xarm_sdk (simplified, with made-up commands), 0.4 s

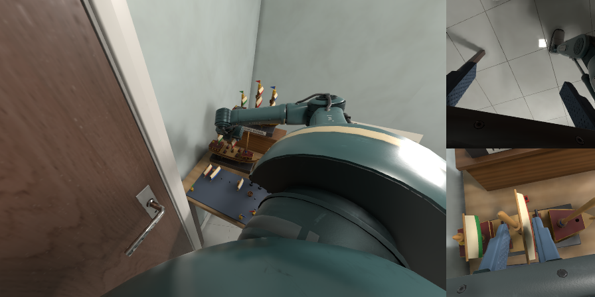R 426 -533 182, 17 -56 -81, -95 -30 0, 31. L 76 426 76, -1 1 -100, -1 -100 -1, 110. Base. Head -49 41. Camera 85 -63 622, 49 -57 -66, -75 -66 0
right.set_servo_cartesian([426.0, -533.1, 182.1, 179.9, -35.7, -72.5])
right.set_gripper_position(237)
left.set_servo_cartesian([75.8, 425.8, 76.2, -179.2, 0.6, -0.4])
left.set_gripper_position(850)
base.move(0.0, 0.0, 0.0)
head.move(-48.9, 41.4)

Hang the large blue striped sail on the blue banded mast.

right.set_servo_cartesian([426.4, -525.7, 254.5, 180.0, -35.1, -73.0])
base.move(-0.2, 0.0, 0.0)
